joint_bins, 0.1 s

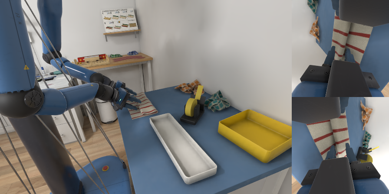R joints -61 -19 97 -53 -51 -9, 362 8 34, 79 15 -59, 60 2 80, 34. L joints -36 -33 104 -48 -30 -23, 360 118 33, 80 -11 -59, -60 -2 -80, 34. Torso joints 742. Base. Camera 275 -688 397, 18 89 -42, 97 -24 -10

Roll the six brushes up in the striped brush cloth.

131 128 134 144 120 113 92 128 128 135 144 114 113 93 128 128 128 128
